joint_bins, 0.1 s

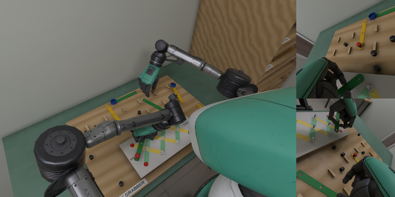R joints 86 30 -64 55 106 -95 -84, 594 -162 884, 0 0 -100, -32 95 0, 12, tips 15 28 124, 15 65 125, 7 44 74, -10 40 66, -22 39 59. L joints 109 13 -104 112 71 -106 135, 421 4 866, -5 6 -100, -78 -63 0, 6, tips 18 -32 107, 18 -60 108, 7 -45 62, -10 -42 56, -22 -41 51. Torso joints 190. Base. Camera 109 220 1502, 54 -41 -73, -59 -81 2

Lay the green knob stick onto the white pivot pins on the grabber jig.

129 128 128 128 128 128 128 30 128 128 128 128 128 128 128 128 128 128 128 128 128 128 128 127 122 126 122 135 126 138 0 128 128 128 128 128 128 128 128 128 128 128 128 128 128 128 127 128 128 128
